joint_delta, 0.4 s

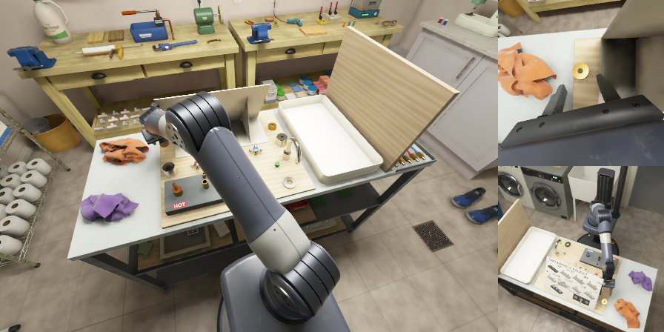R joints -27 59 55 -13 33 21, 712 297 81, 55 14 -83, 25 -97 0, 60. Torso joints 523. Base. Head -17 52. Camera 14 132 682, 59 -18 -79, -30 -96 0

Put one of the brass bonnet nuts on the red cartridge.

R501528474500496499500 B500500500
